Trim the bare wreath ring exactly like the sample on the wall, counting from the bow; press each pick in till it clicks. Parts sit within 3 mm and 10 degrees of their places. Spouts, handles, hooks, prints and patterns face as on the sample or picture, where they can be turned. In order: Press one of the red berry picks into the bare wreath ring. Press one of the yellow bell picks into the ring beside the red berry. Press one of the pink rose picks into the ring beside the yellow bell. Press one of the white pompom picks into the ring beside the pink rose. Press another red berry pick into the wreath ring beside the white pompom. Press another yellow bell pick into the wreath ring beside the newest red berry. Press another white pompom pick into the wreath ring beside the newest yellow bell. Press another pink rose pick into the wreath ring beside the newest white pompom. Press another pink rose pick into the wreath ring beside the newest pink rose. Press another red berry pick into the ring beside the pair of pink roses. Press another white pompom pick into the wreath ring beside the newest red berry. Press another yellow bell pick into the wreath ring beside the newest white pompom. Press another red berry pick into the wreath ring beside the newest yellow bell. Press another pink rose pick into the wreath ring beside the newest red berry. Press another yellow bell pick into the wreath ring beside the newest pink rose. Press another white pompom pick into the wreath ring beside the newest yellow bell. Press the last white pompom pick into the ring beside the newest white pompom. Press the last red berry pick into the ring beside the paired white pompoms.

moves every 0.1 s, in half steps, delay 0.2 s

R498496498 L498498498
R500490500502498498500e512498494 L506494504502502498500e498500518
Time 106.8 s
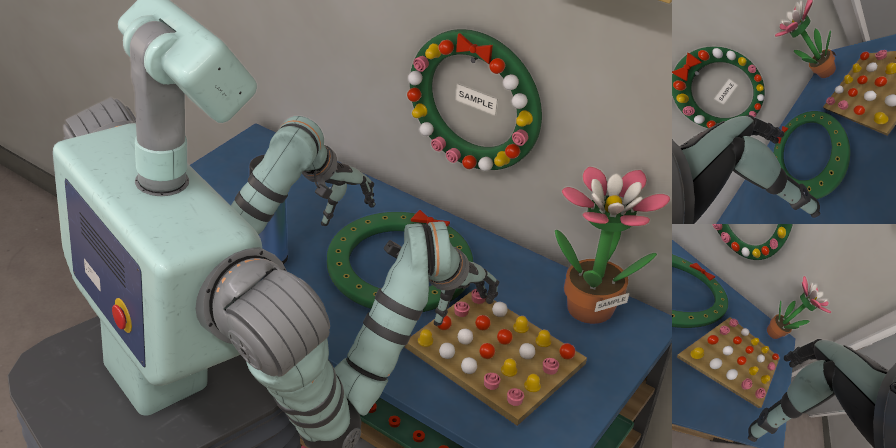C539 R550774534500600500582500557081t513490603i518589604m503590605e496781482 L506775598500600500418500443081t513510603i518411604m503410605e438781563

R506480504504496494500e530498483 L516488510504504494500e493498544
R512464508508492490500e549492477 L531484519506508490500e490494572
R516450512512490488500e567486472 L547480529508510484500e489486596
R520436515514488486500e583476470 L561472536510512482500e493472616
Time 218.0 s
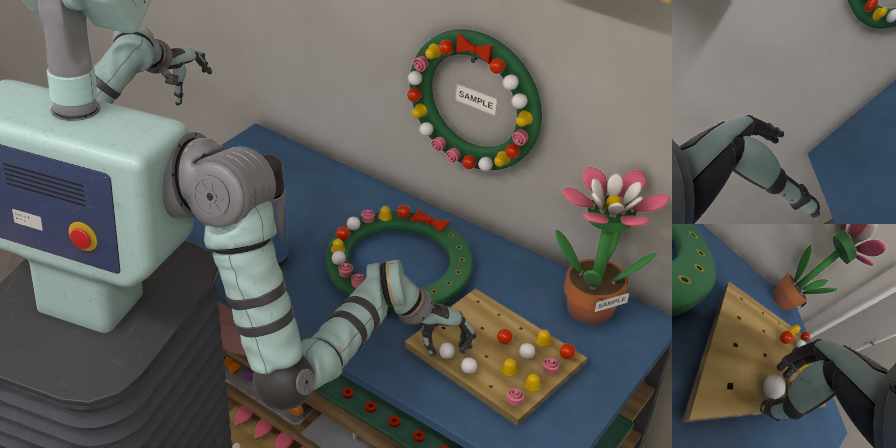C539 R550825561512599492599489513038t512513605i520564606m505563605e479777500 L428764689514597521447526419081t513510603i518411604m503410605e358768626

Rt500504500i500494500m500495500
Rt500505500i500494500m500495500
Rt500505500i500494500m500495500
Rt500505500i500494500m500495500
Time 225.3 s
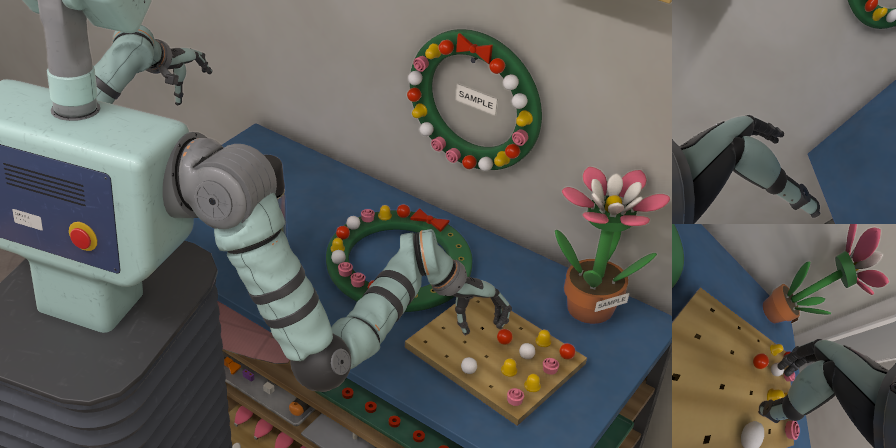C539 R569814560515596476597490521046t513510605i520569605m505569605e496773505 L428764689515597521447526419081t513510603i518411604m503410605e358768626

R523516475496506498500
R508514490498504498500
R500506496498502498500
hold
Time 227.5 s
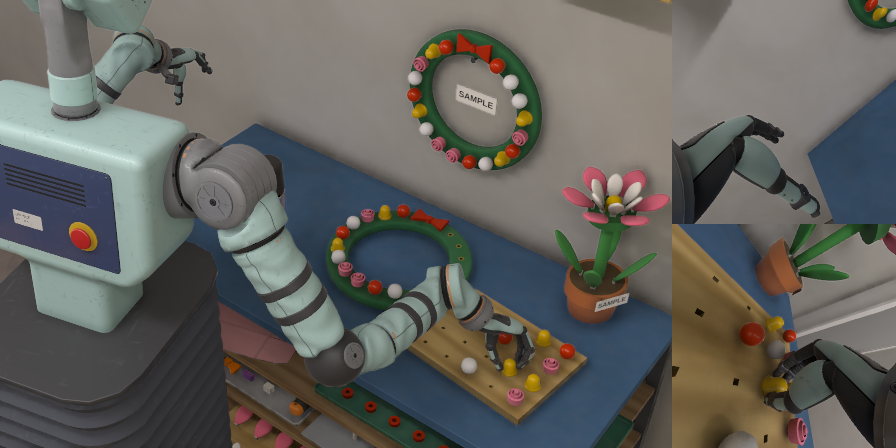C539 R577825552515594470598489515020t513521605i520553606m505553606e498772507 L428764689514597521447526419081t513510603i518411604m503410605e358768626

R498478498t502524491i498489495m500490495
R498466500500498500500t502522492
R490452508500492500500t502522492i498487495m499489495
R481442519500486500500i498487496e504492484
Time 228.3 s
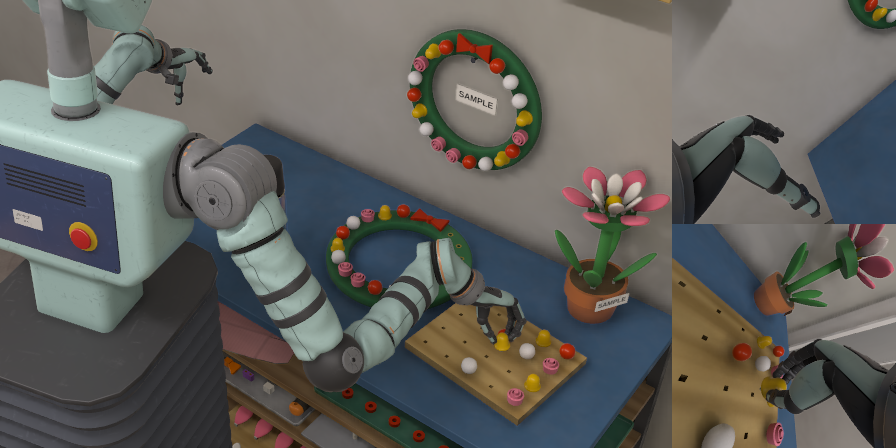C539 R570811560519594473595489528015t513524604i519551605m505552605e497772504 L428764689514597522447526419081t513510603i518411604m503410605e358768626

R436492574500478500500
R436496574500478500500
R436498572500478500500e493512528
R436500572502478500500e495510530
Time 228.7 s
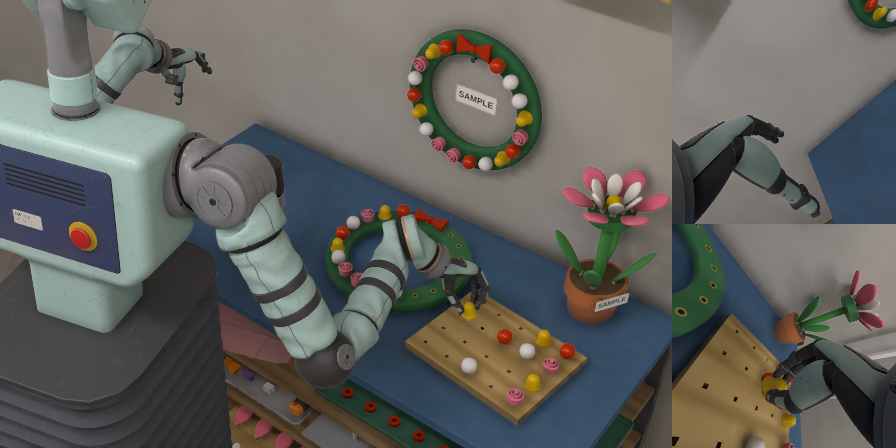C539 R556810577524594476589489544015t513524604i519551605m505552605e494775510 L428764690514597521447526419081t513510603i518411604m503410605e358768626

R438504574502478502500e495510534
R440510572500478502500e495510536
R450518555500480500500e497506524
R465524537502484500500e502502512
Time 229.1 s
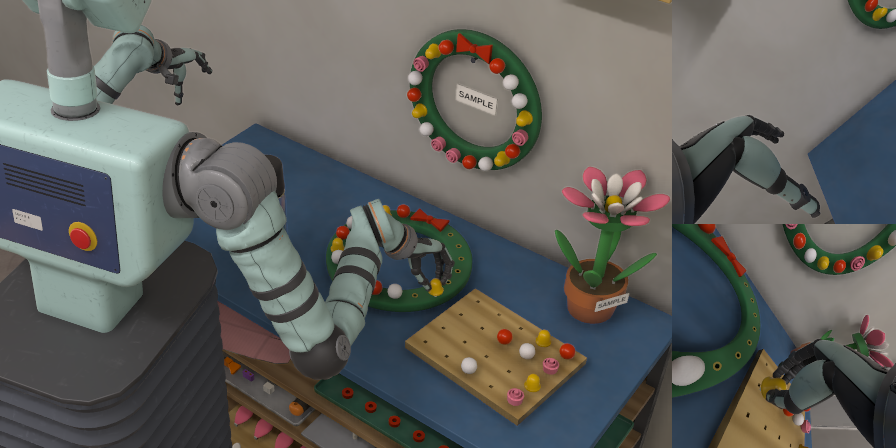C539 R543811593527594480581489558015t513524604i519551605m505552605e492778517 L428764689514597521447526419081t513510603i518411604m503410605e358768626

R481522519502490500500
R494516504500494500500
R500506498
R498500498
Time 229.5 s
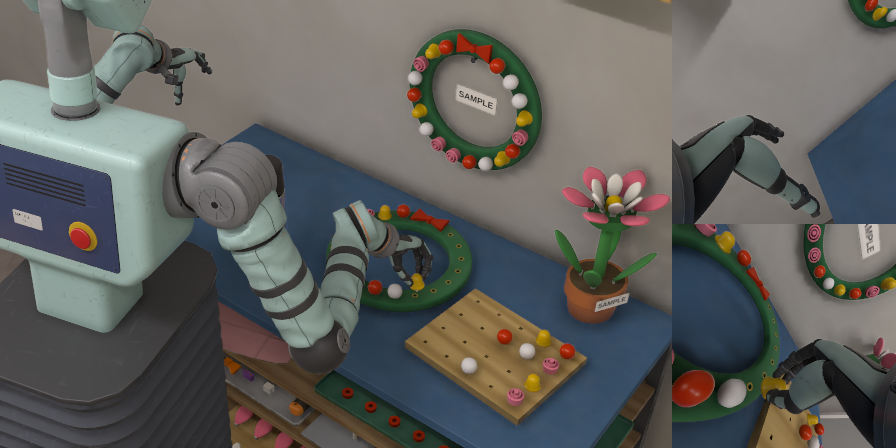C539 R538816599529594483575489565015t513524604i519551605m505552605e493778518 L428764690515597521447526419081t513510603i518411604m503410605e358768626

hold
hold
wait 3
R496502504
R492508508
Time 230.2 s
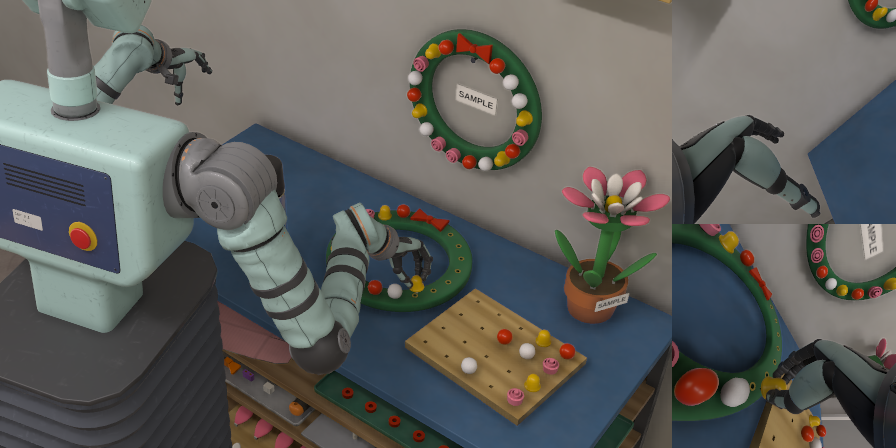C539 R538817599529594483575489565015t513524604i519551605m505552605e493778518 L428764690515597521447526419081t513510603i518411604m503410605e358768626

R494508506
R498508502
R500508498
R502508498
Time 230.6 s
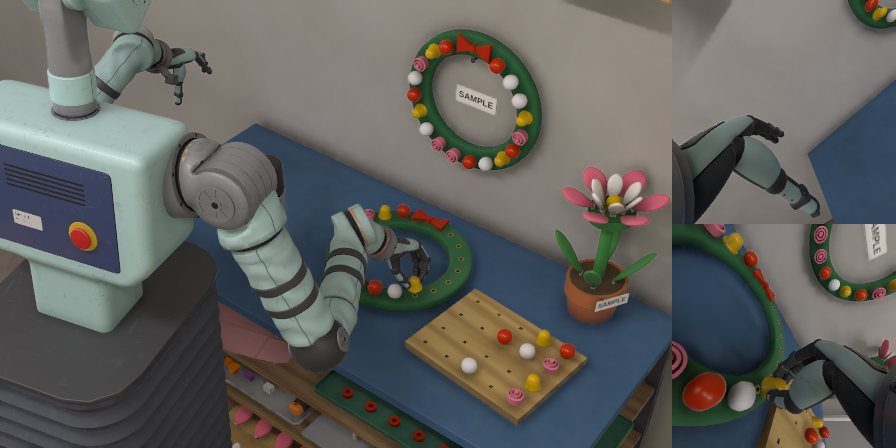C539 R537819600529594483575489565015t513524604i519551605m505552605e492778519 L428764690515597521447526419081t513510603i518411604m503410605e358768626

R500508498
R498506500
R498504500
hold
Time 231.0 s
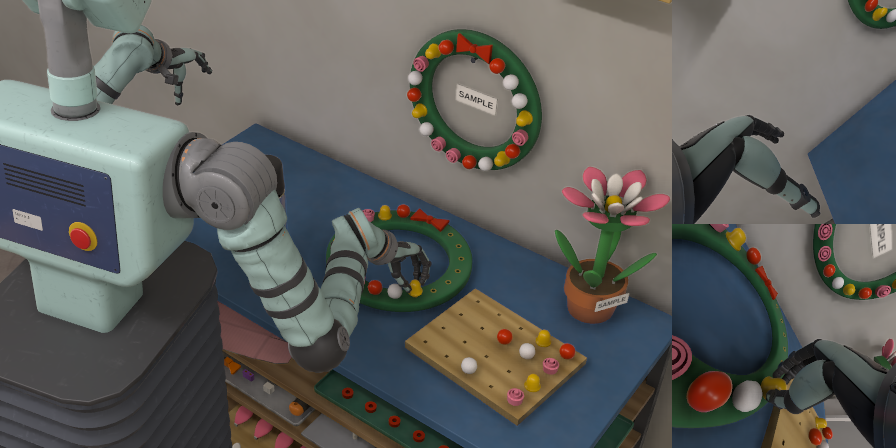C539 R537821600529594483575489565015t513524604i519551605m505552605e492778519 L428764689515597521447526419081t513510603i518411604m503410605e358768626

hold
Rt502526490i499487495m500488495
R500502498t504537480i497481491m499482491
R500506498t505539478i497480490m499481490
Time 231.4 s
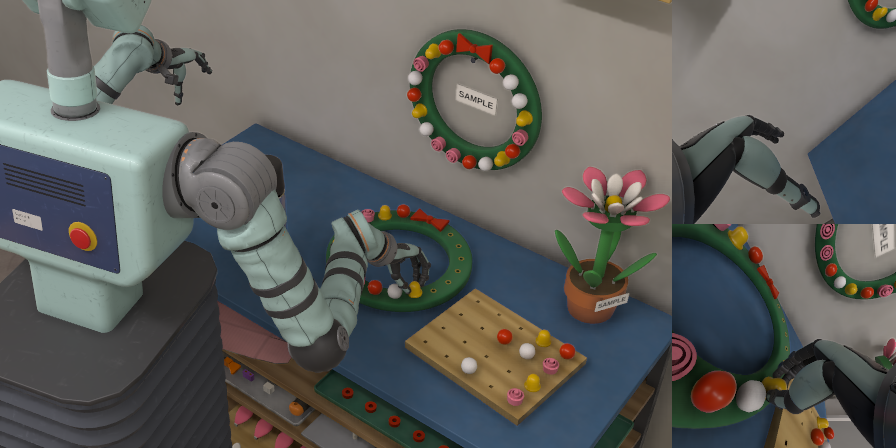C539 R537822600529594483575489565015t513524604i519551605m505552605e492778519 L428764689515597521447526419081t513510603i518411604m503410605e358768626

R498508498t507540477i495481491m497479489
R496510498i494483493m494477488
R498510496t512539478i497481492
R500514496
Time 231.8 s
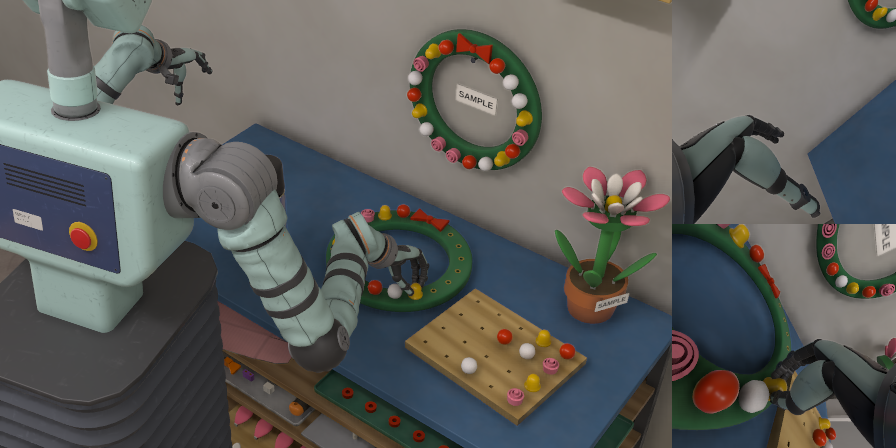C539 R537823601529594483575488565013t507526603i519549605m507553605e492778520 L428764690515597521447526419081t513510603i518411604m503410605e358768626

R500518496t513539477i498479490
R500522496t511540478m499479489
R502498498
hold
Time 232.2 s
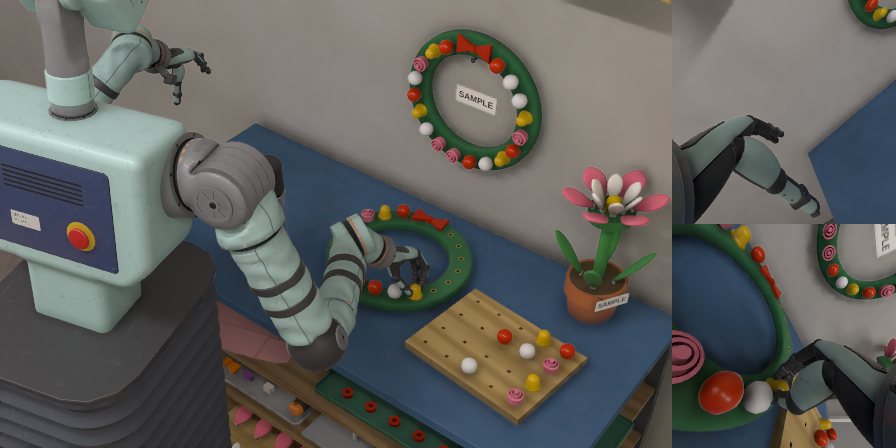C539 R537824601530594484575487565013t507526603i519549605m505553605e492778520 L427764689515597521447526419081t513510603i518411604m503410605e358768626

hold
Rt511540477i495483491
hold
hold
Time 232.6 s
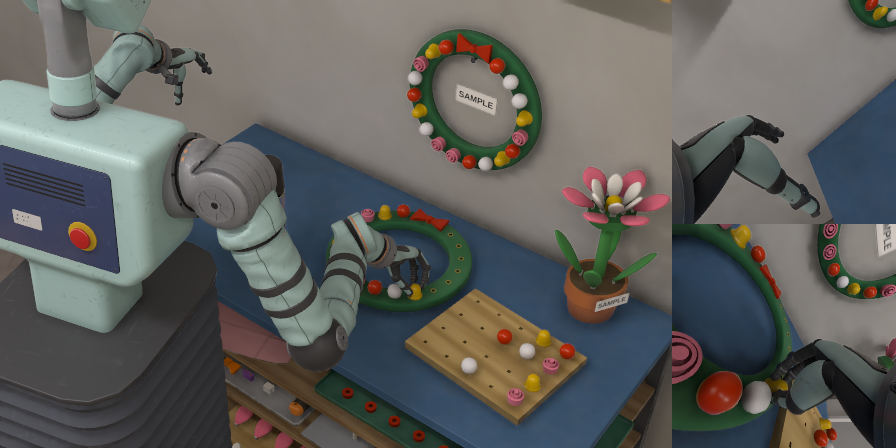C539 R537824601529594483575489565012t507525604i521547605m503553605e492779520 L427764690515597521447526419081t513510603i518411604m503410605e358768626

R500500496t505523492i497491496m501489495
R500498496t499500500i499500500m500499500
Rt500499500i500501500m500501500
R500494496t500499500i500501500m499501500
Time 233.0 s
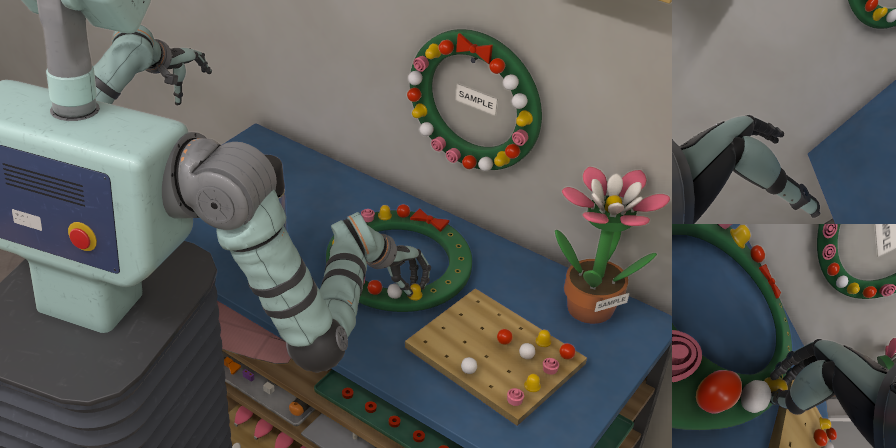C539 R537823601529594483575489565015t507524604i521548605m503554606e492779520 L428764690515597521447526419081t513510603i518411604m503410605e358768626

R500482496t500499499i500501499m500502499
R502470496t500498499i500501499m500502499
R512458488502504502500t502493500i500510500m501508500
R525454477506506504500t503489501i500516501m501513501
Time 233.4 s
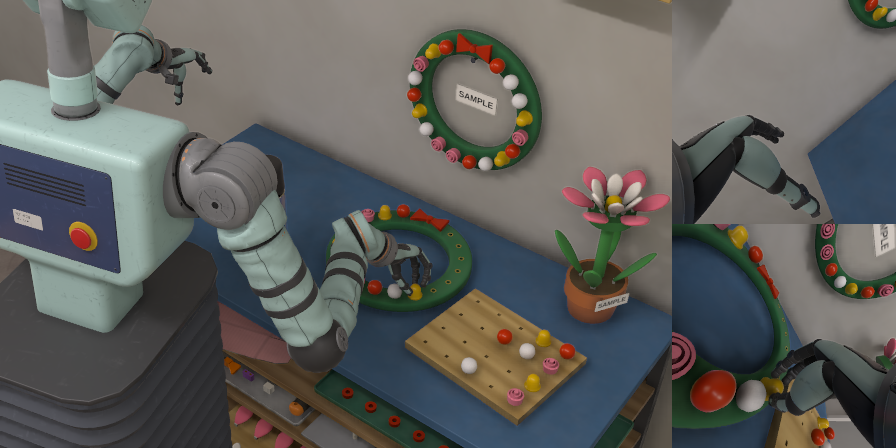C539 R538820600529594483575489565017t508522604i522550604m503555605e492779519 L428764689515597521447526419081t513510603i518411604m503410605e358768626

R545464463508508506500t504486501i500519501m502516500
R563476448508510506500t503490500i498513500m501510499e531478463
R570486444508510506500m501504500e535472459
R572492442508510504500t501498500m501500500
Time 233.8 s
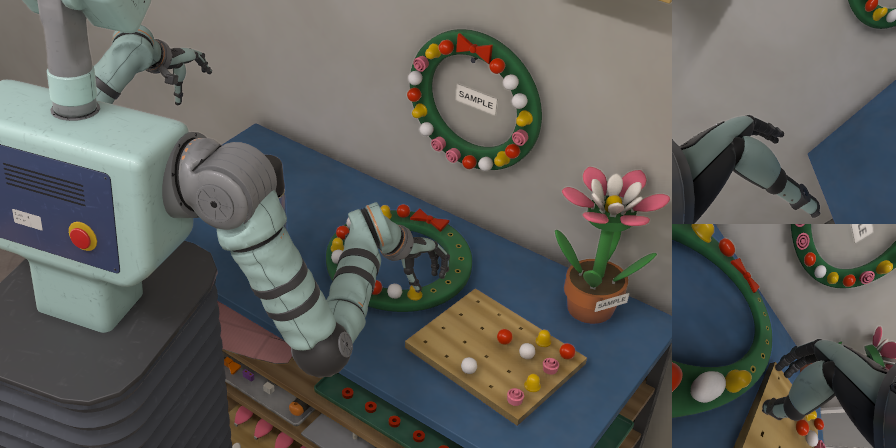C539 R547813593524596486579489560047t511510605i521568605m505571605e496776513 L428764690515597521447526419081t513510603i518411604m503410605e358768626

R572496442508510504500
R572498442508510506500
R570502442508510506500
R568508444508508504500
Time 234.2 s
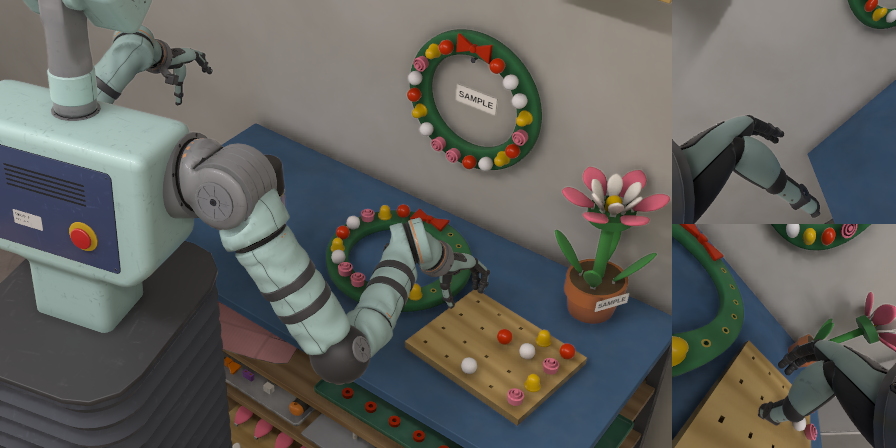C539 R563813580519598491584489553051t512507604i520571605m505571605e502770505 L428764689515597521447526419081t513510603i518411604m503410605e358768626

R557512454508508504500
R539518465506508504500
R521516479504506502500
R508512492
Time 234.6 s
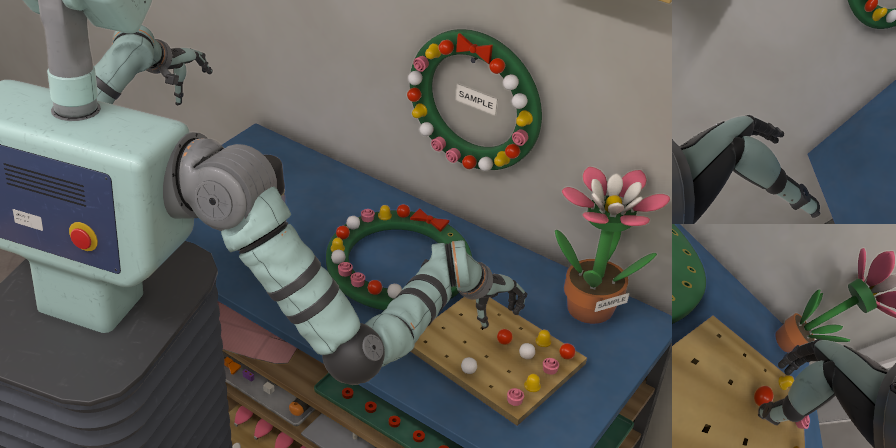C539 R576816570515599495588489547051t512507604i520571605m505571605e506765502 L428764689514597521447526419081t513510603i518411604m503410605e358768626

R500504498502502500500
hold
R498496498500500500500
hold
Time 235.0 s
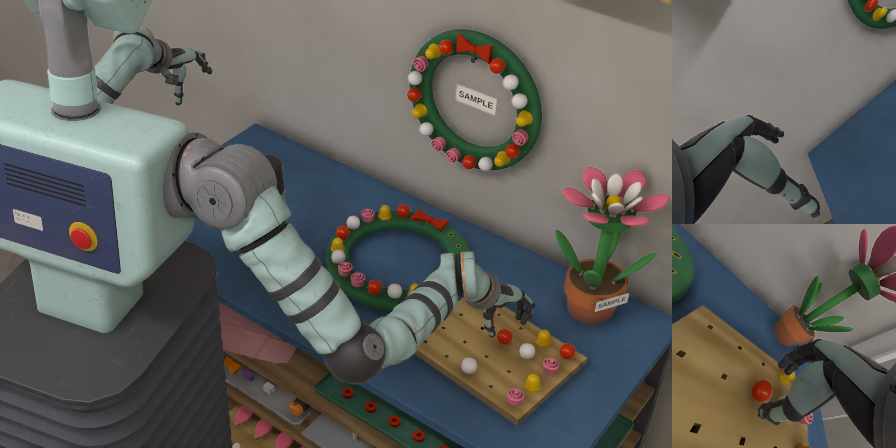C539 R577818569514599497588489545051t512507604i520571605m505571605e505766502 L428764689514597521447526419081t513510603i518411604m503410605e358768626

R498500500t500503500i500497500m500497500
R498510500t500505500i500494500m500495500
R496520500t500505500m500495500
R498524500t500505500i500495500m500495500
R498520498t500504500i500495500m500495500
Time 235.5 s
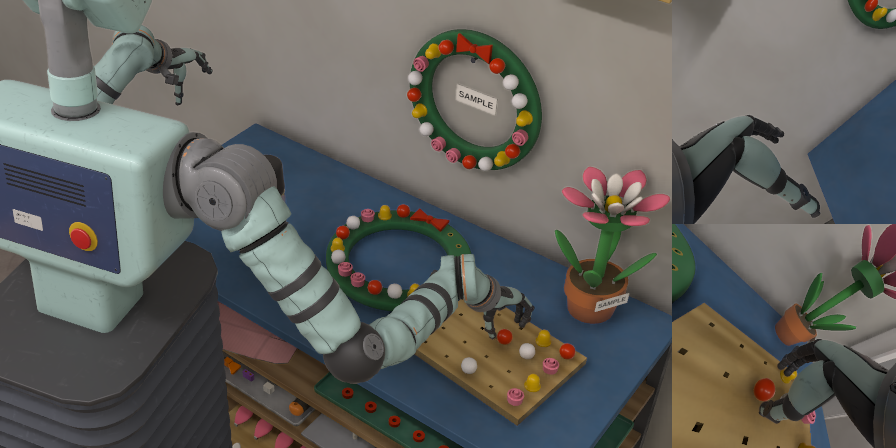C539 R577821569514599497588489545043t512511605i520566605m505567605e505766503 L428764689514597521447526419081t513510603i518411604m503410605e358768626

R498512498t500504500m500495500
R498504500t500504500i500496500m500495500
R498500500t500504500i500496500m500495500
Rt500504500i500496500m500495500
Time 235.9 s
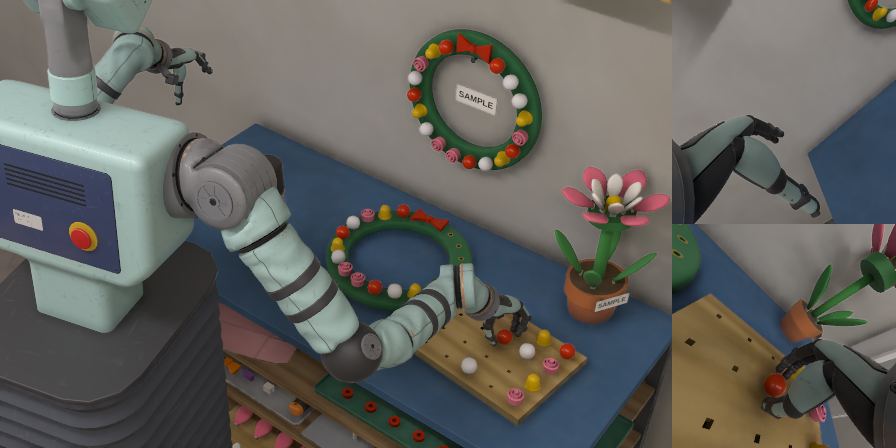C539 R577825569514599497588489545033t513516605i520561605m505561605e505767504 L428764689514597521447526419081t513510603i518411604m503410605e358768626

Rt500504500i500496500m500495500
Rt500505500i500496500m500495500
Rt500505500i500496500m500495500
Rt500501500i500501500m500499500
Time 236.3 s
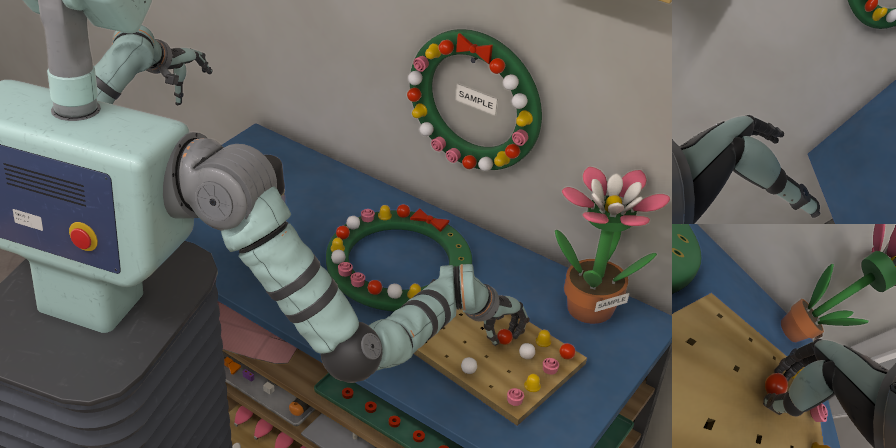C539 R577825569514599497588489545024t513519605i520557605m505556606e504767504 L428764689514597521447526419081t513510603i518411604m503410605e358768626

R498494500t501509498i499497499m500496498
R498488498t501518495i499493498m499492496
R498476498t502523492i499489497m499489495e508490492
R496464502500498500500
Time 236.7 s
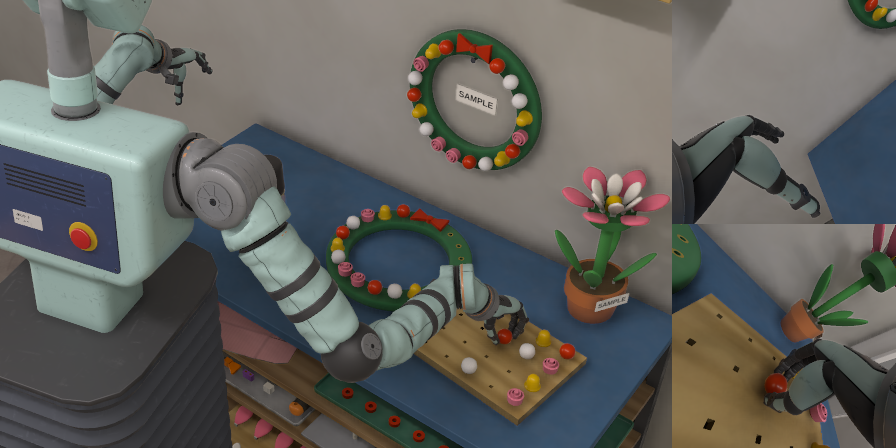C539 R577825569514599497588489545021t513521605i520556605m505555605e505767504 L428764689514597521447526419081t513510603i518411604m503410605e358768626

R488448510500488500500i498488497m500488496
R477438521500480500500m500488495
R455446543500474500500
R438462566500470500500i499488496
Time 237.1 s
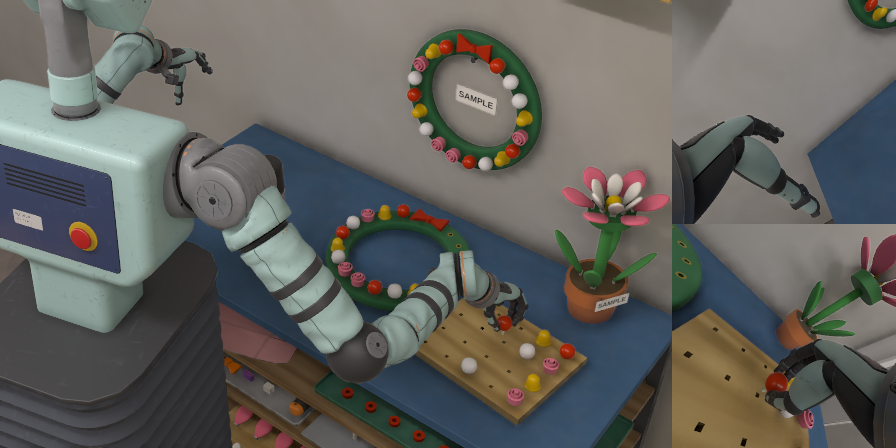C539 R575815572514599498584489552020t513523604i520556605m505554605e507763500 L428764689514597521447526419081t513510603i518411604m503410605e358768626

R428478576500468500500
R426490580500468500500
R426500580500468500500
R428508576502468502500
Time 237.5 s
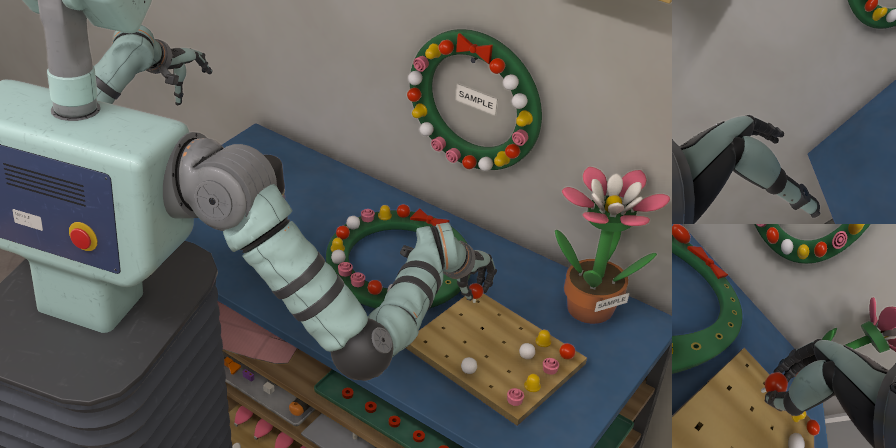C539 R561810588515599500570489571020t513522604i520555605m505554605e508764503 L428764690514597521447526419081t513510603i518411604m503410605e358768626

R442518560502472502500
R459526541500476500500
R479524521500486500500
R492516506502494500500
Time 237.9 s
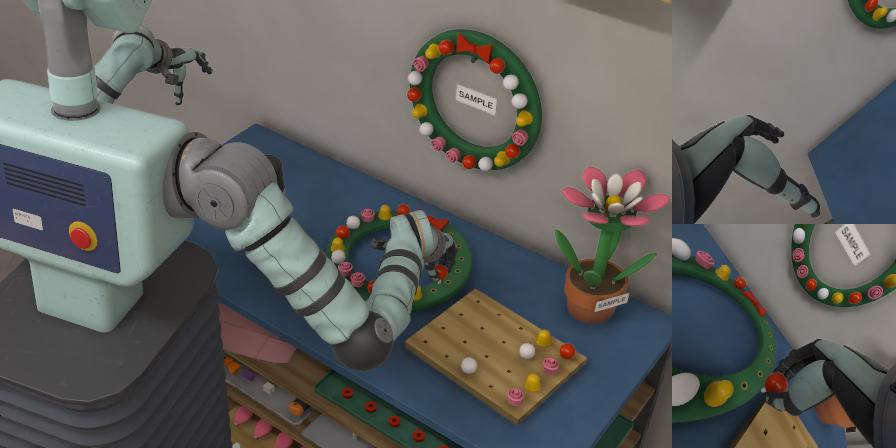C539 R548814601514599504553489584020t513522604i520555605m505554605e509766510 L428764690514597521447526419081t513510603i518411604m503410605e358768626

R498506500
hold
hold
hold
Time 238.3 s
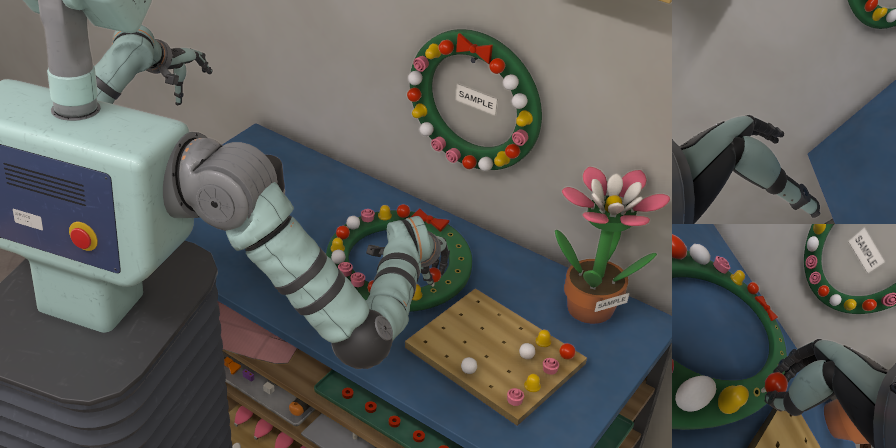C539 R547817602514599505551489585020t513522604i520555605m505554605e509766510 L428764689514597521447526419081t513510603i518411604m503410605e358768626

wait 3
R498504502
R498508502
R498508502
R498508500
R500508500
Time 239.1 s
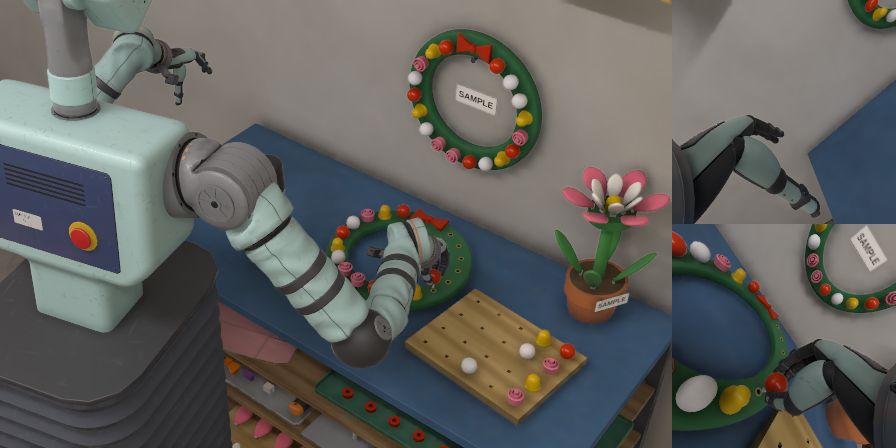C539 R547819603514599505551489585020t513522604i520555605m505554605e508767511 L428764689514597521447526419081t513510603i518411604m503410605e358768626

R502508500
R500506500
R498506498
hold
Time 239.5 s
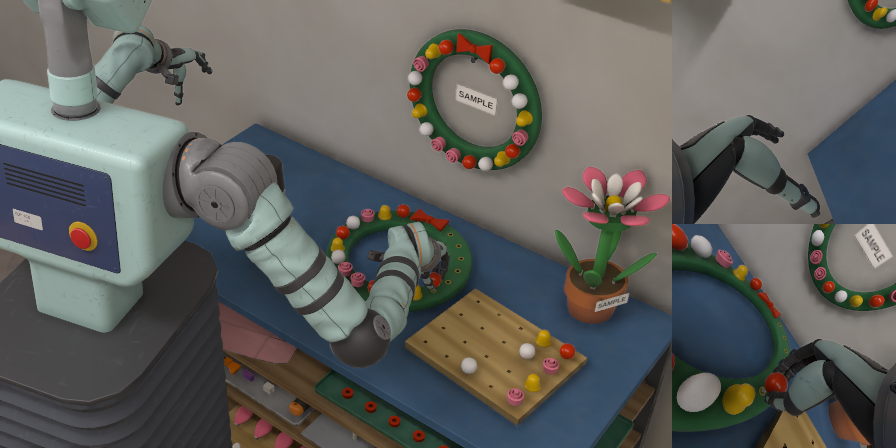C539 R548821603514599505551489585020t513522604i520555605m505554605e508767512 L428764689514597521447526419081t513510603i518411604m503410605e358768626

hold
R498498500
hold
Rt502526490i498486495m499487494
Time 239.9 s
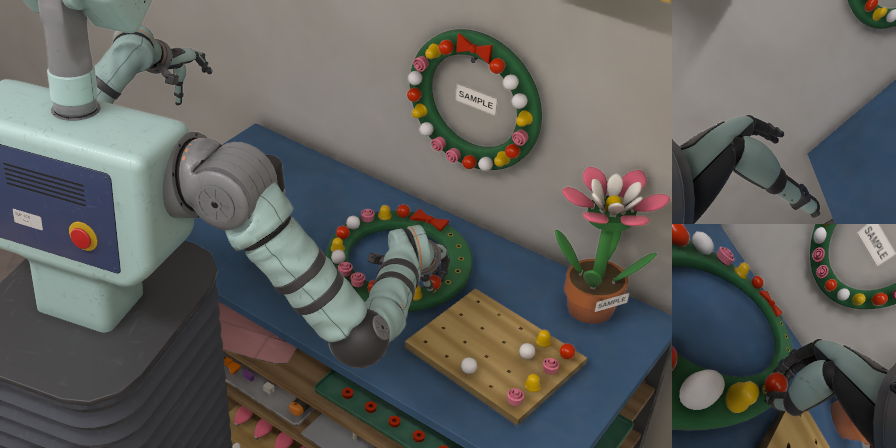C539 R548822603514599505551489585020t513522604i520555605m505554605e507768512 L428764689514597521447526419081t513510603i518411604m503410605e358768626

R498500498t504538482i497480492m499481491
R498504498t505539480i496479491m499480490
R498508500t505540479i496478491m499479490
R498508500m499479489
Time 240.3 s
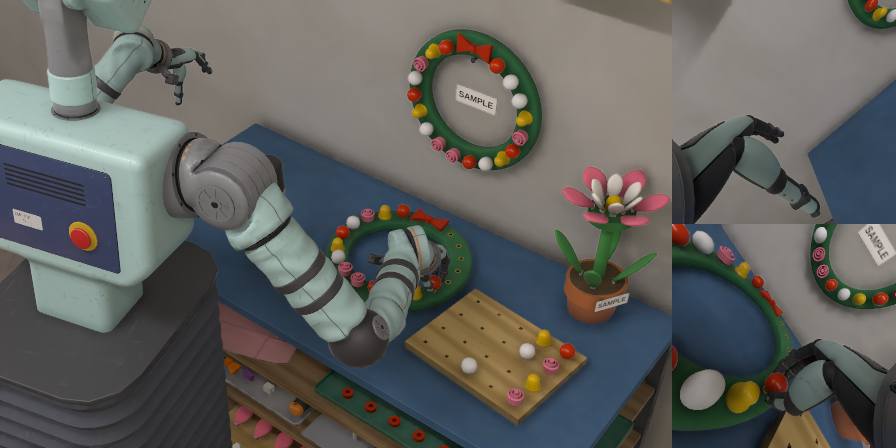C539 R548823603514599505551489585019t512523604i521555605m505553605e507768512 L428764689514597521447526419081t513510603i518411604m503410605e358768626

R498508500
R496512500t508541478
R496514498
R498518498t512541477i491484493
